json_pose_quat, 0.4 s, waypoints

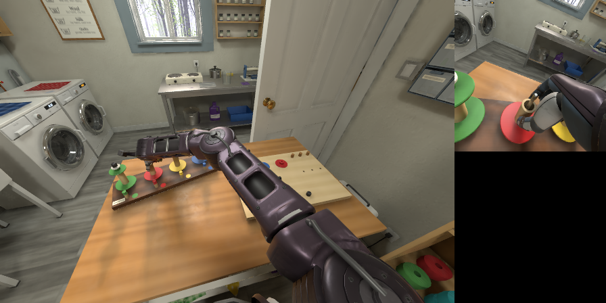R 698 -14 87, 16 31 -94, 89 -46 0, 18, tips 13 17 104, 12 59 106, 6 38 52, -9 36 47, -18 35 43. Base. Head -32 39. Camera 124 -47 550, 65 -41 -64, -53 -85 0
{"arm": {"position": [0.698, -0.014, 0.087], "rotation": [0.092, -0.843, -0.509, -0.149], "gripper": 0.018, "thumb": [0.013, 0.017, 0.104], "index": [0.012, 0.059, 0.106], "middle": [0.006, 0.038, 0.052], "ring": [-0.009, 0.036, 0.047], "little": [-0.018, 0.035, 0.043]}, "base": [0.000, 0.000, 0.000], "head": [-0.562, 0.687]}

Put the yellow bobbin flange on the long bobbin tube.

{"arm": {"position": [0.698, -0.014, 0.112], "gripper": 0.021, "thumb": [0.013, 0.015, 0.104], "index": [0.012, 0.063, 0.106], "middle": [0.005, 0.037, 0.061], "ring": [-0.009, 0.034, 0.052], "little": [-0.018, 0.033, 0.048]}, "head": [-0.560, 0.687]}
